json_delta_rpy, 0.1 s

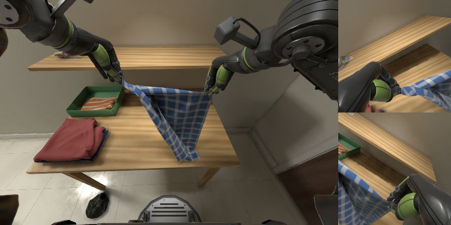R 408 -130 393, 5 19 -98, 100 7 6, 0, tips 16 34 124, 24 45 124, 4 46 125, -12 47 122, -28 49 109. L 416 150 435, 5 -26 -96, -100 0 -5, 0, tips 15 -41 125, 17 -51 126, 4 -46 125, -13 -47 122, -27 -49 110. Base. Head 0 46. Camera 103 0 605, 70 0 -72, 0 -100 0

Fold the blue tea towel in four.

{"right": {"position": {"x": -6.1, "y": -1.8, "z": 10.4}, "rotation": {"roll": 0.0, "pitch": 0.2, "yaw": -0.5}}, "left": {"position": {"x": -6.6, "y": -0.4, "z": 10.3}, "rotation": {"roll": 0.4, "pitch": 0.5, "yaw": 0.1}}}
